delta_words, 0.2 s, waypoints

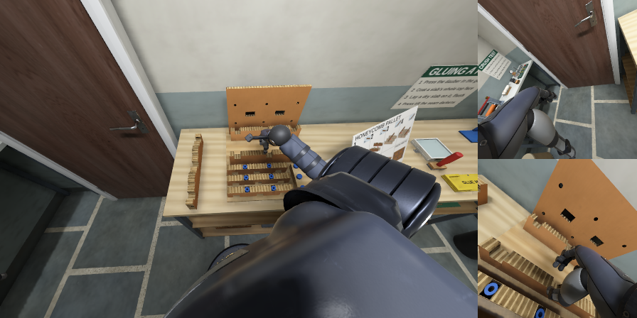R 119 595 479, 1 100 1, -6 -1 100, 40, tips 15 20 124, 24 74 125, 7 75 125, -10 40 66, -22 40 59. L -534 467 -66, 0 100 0, 61 0 -79, 96, tips 15 12 123, 21 -106 124, 4 -106 125, -13 -107 122, -28 -104 102. Base. Head -38 55. Camera 724, 0 82 57, 100 0 0

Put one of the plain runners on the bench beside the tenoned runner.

R down 2 tipaway 0 close 1t500500500i500500500m500500500r500500500l500500499 L right 0 B500500500
